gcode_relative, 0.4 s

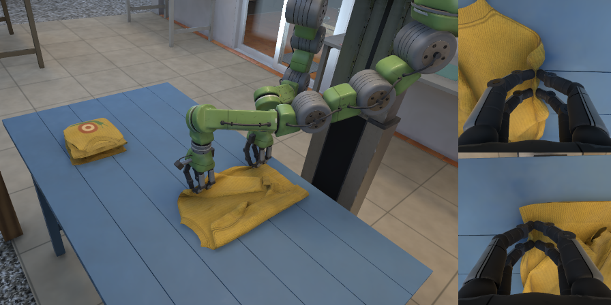R 293 -114 31, -1 0 -100, 0 100 0, 0, tips 18 -6 148, 18 5 148, -18 7 145, -18 -8 146. L 547 -120 35, 0 -1 -100, 0 -100 1, 0, tips 18 9 144, 18 -7 143, -18 -8 143, -18 8 143. Base. Camera 1064 535 775, -57 -58 -58, -76 64 10

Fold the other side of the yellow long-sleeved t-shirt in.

T1 G91 G1 X0.5 Y-3.1 Z-0.7 A0.0 B0.0 C0.0 S25.5
T1 M100 (thumb) 0.0 -27.3 4.1
T1 M100 (index) 0.0 32.8 6.5
T1 M100 (middle) 0.0 25.7 5.5
T1 M100 (ring) 0.0 -24.7 5.5
